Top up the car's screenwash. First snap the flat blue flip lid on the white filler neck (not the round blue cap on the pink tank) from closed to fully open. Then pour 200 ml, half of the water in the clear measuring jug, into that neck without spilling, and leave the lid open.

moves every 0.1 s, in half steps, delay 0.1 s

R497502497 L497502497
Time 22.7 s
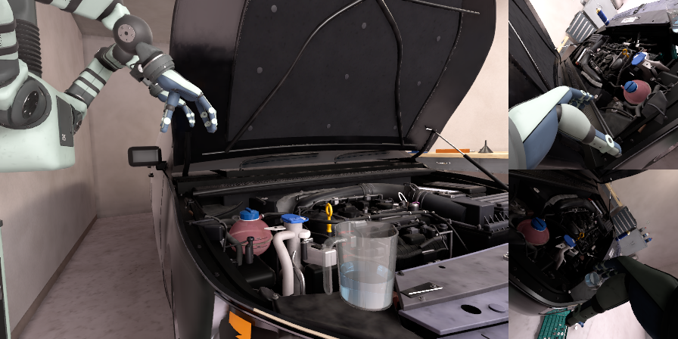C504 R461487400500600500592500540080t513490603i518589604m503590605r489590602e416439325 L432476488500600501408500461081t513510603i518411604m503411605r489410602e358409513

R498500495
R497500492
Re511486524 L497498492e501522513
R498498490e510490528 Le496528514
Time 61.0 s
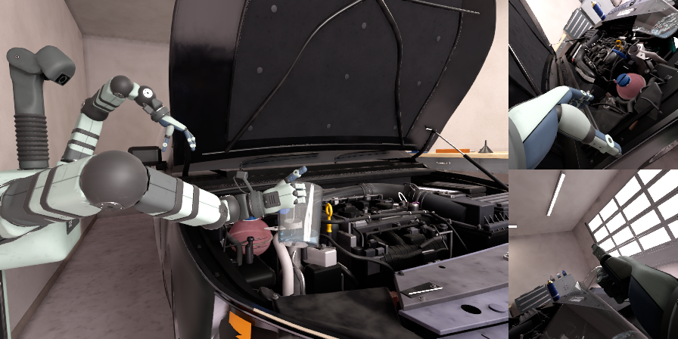C504 R530525415586501551548469418000t555580566i519535550m504534545r490536542e442509351 L432497488500600501408500462081t513510603i518411604m503411605r489410602e349458502

R514500445522516490500
R516502446519518491500
R516504446517520490500
R514508447515522489500
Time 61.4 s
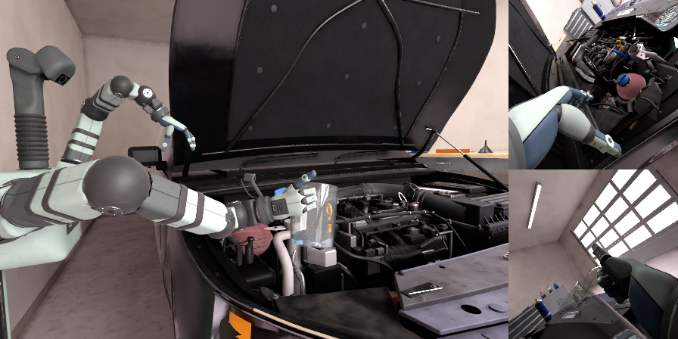C504 R534525403591488539536479409000t555580566i519535550m504534545r490536542e443511352 L432497488500600501408500461081t513510603i518411604m503411605r489410602e349458502

R514510447515522491500
R513510449515522491500
R514510447513524490500
R515510450513524490500
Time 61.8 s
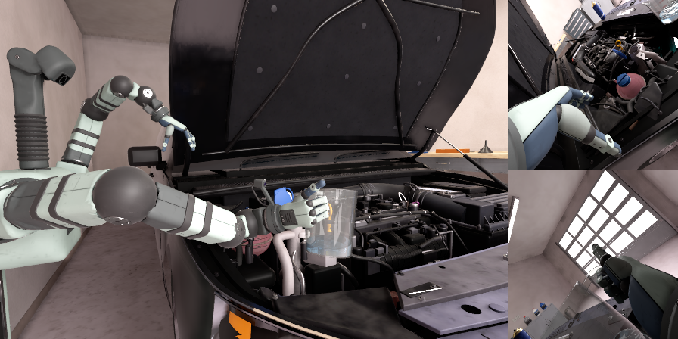C504 R538527392595478521519487403000t555580566i518535550m504534545r490536542e444515354 L432497488500600501408500461081t513510603i518411604m503411605r489410602e349458502

R515512450513524490500
R511518455513524490500
R506526459512526492500
R504534465509526493500
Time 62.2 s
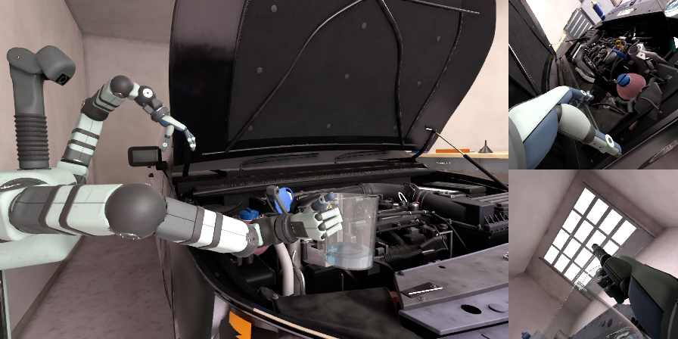C504 R542530381596471501500495400000t555580566i518535550m504534545r490536542e446522358 L432497488500600501408500461081t513510603i518411604m503411605r489410602e349458502

R502538470508526492500
R496538479508522492500
R493532486504518495500
R491524490503514497500
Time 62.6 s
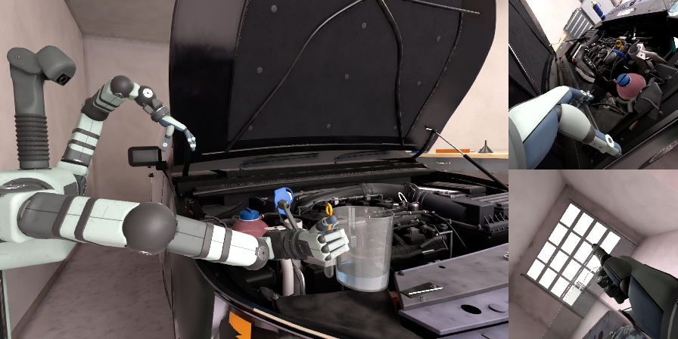C504 R544538376593466483482500402000t555580566i518535550m504534545r490536542e448532366 L432497488500600501408500461081t513510603i518411604m503411605r489410602e349458502

R492518492503510497500
R492508494502506496500
R493500495
R494496498503500499500
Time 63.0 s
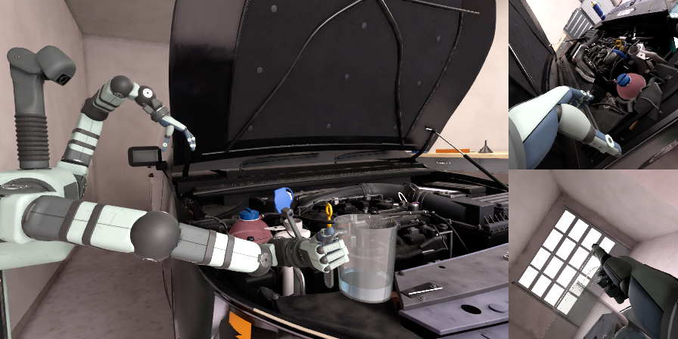C504 R543542374591465477475501403000t555580566i518535550m504534545r490536542e448537371 L432497488500600501408500461081t513510603i518411604m503411605r489410602e348458502

hold
hold
hold
hold
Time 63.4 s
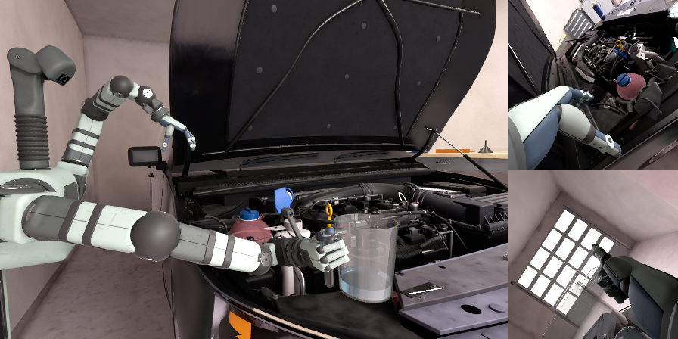C504 R543542375591466476476502403000t555580566i518535551m504534545r490536542e448537371 L432497488500600501408500461081t513510603i518411604m503411605r489410602e348458502

hold
hold
hold
R492506499502500496500
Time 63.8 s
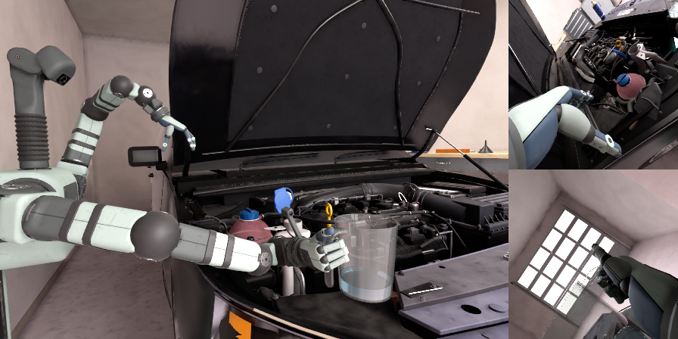C504 R543542375591466476476502403000t555580566i518535551m504534545r490536542e448537371 L432497488500600501408500461081t513510603i518411604m503411605r489410602e349458502

R492516499
R492518499502498496500
R492512499502498496500
R492508499
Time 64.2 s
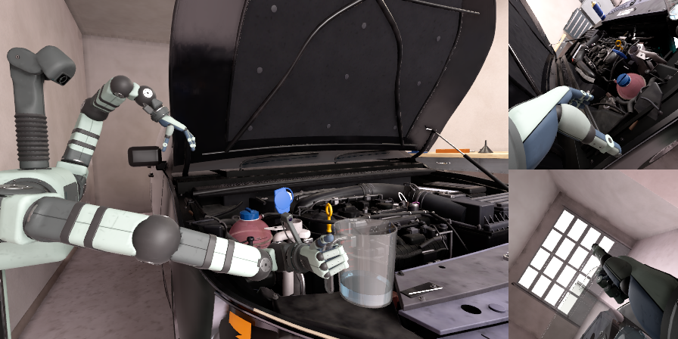C504 R543545375590464477476503403000t555580566i518535550m504534545r490536542e448539373 L432497488500600501408500461081t513510603i518411604m503411605r489410602e349458502

R492504499
R493502497501500498500
hold
R494500498
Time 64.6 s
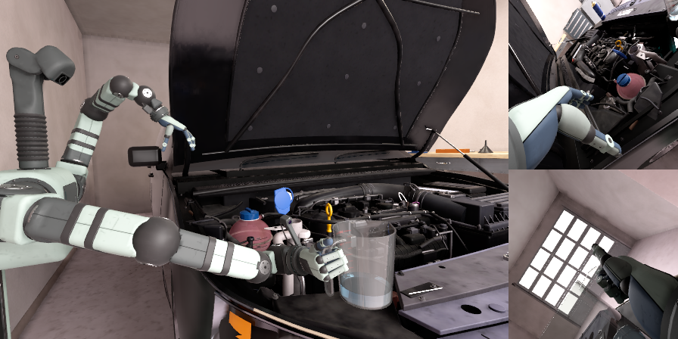C504 R543546375590463477476503403000t555580566i519535550m504534545r490536542e448541374 L431497488500600501408500461081t513510603i518411604m503411605r489410602e349458502

hold
R494502498m500501497r500501498
Ri500501507m500500509r500498508
Ri500511526m500508531r501503528
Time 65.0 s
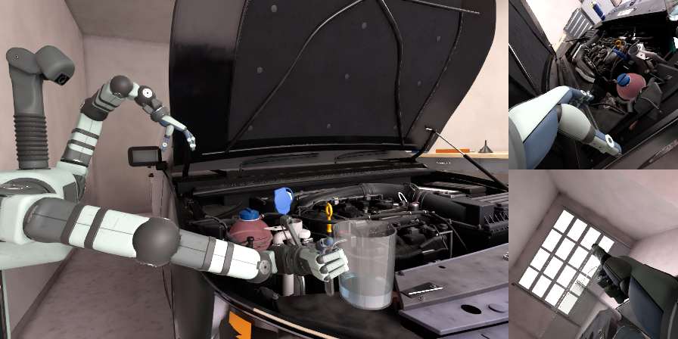C504 R543546375590464477476503403000t555580566i519535551m504533545r490536542e448541374 L431497488500600500408500462081t513510603i518411604m503411605r489410602e349458502

Ri501529536m500532546r500525544
R493500497i501532529m500534538r499529537
Ri501524514m500531519r498526520
Ri500512503m500515505r499512506
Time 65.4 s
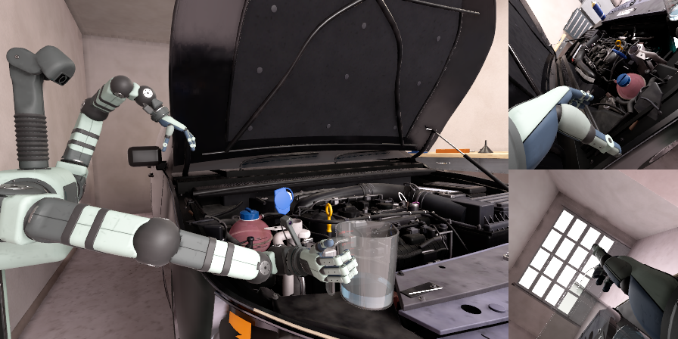C504 R543546375590463477476503403000t554580567i519561587m504560591r490556586e448541374 L432497488500600501408500462081t513510603i518411604m503411605r489410602e349458502

Rm500507501r500507502
Ri500502500
R486496492r500503500
R477496484
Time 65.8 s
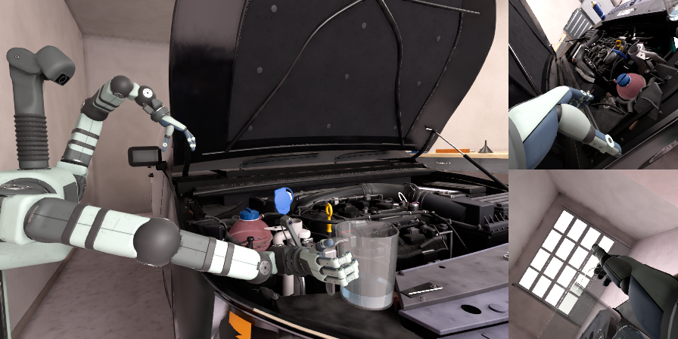C504 R543546375590463477476503403000t554580567i519568588m504570593r489565589e448541374 L432497488500600501408500461081t513510603i518411604m503411605r489410602e349458502

R470494474
R465490470498498499500
R458476467499494497500
R453462467499488497500
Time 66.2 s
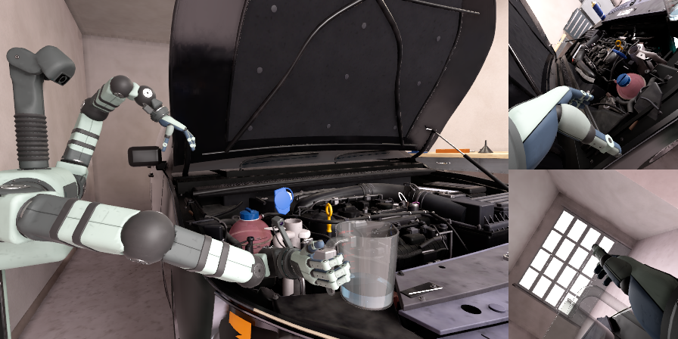C504 R537545370590463478477503403000t554580567i519568588m504570593r489566589e448536365 L432497488500600501408500461081t513510603i518411604m503411605r489410602e349458502

R457446473500484500500
R464436478500480500500
R467432481499478497500
R468434482499478497500
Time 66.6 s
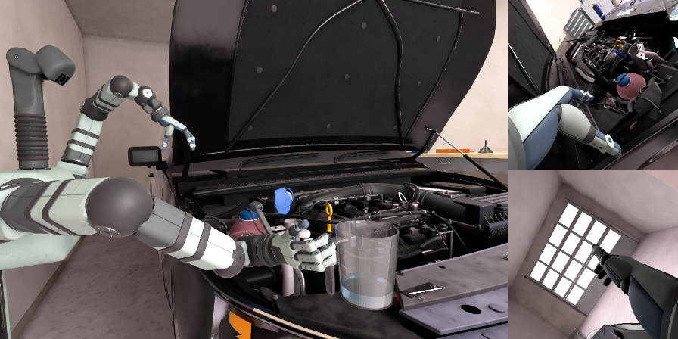C504 R528534365592464489490503401000t554580567i519568588m504570593r489566589e444519351 L431497488500600500408500461081t513510603i518411604m503411605r489410602e349458502

R472444484500482500500
R478458486500486500500
R486478492
R493492495
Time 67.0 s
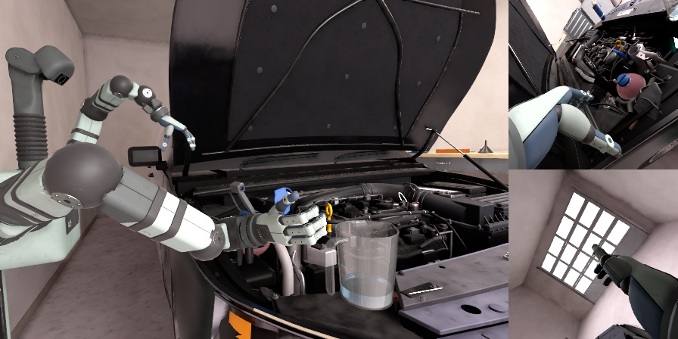C504 R523523363593463500502503400000t554580567i519568588m504570593r489566589e437506342 L431497488500600500408500462081t513510603i518411604m503411605r489410602e349458502

hold
hold
hold
hold
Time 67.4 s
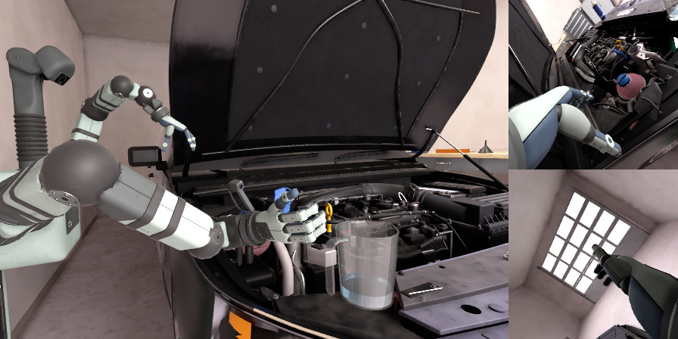C504 R523522363593463501502503400000t554580567i519568588m504570593r489566589e436505342 L432497488500600500408500462081t513510603i518411604m503411605r489410602e349458502

hold
hold
hold
hold
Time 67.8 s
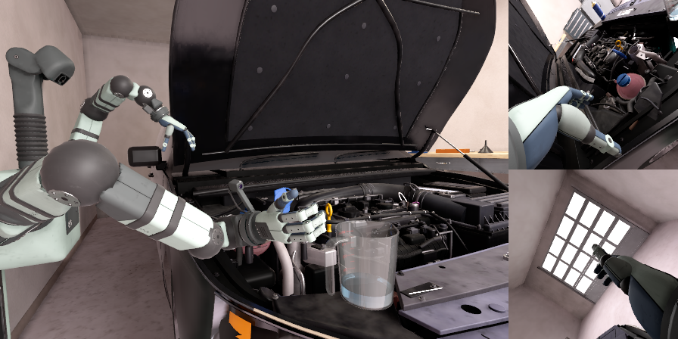C504 R523522363593463500502503400000t554580567i519568588m504570593r489566589e436505342 L431497488500600501408500462081t513510603i518411604m503411605r489410602e349458502

hold
hold
hold
R497502497
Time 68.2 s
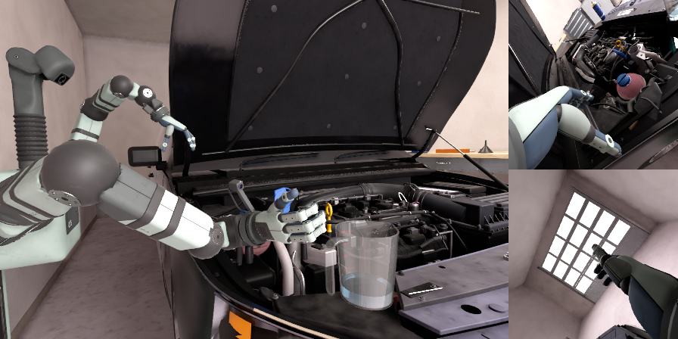C504 R523522363593463500502503400000t554580567i519568588m504570593r489566589e436505342 L432497488500600500408500462081t513510603i518411604m503411605r489410602e349458502

hold
hold
hold
hold
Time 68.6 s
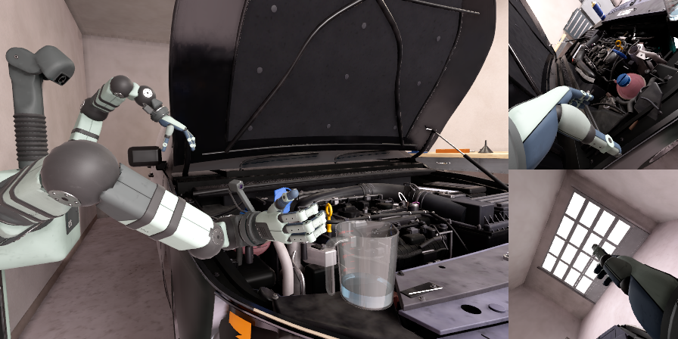C504 R523523363593463500502503400000t554580567i519568588m504570593r489566589e436506342 L431497488500600500408500461081t513510603i518411604m503411605r489410602e349458502

done
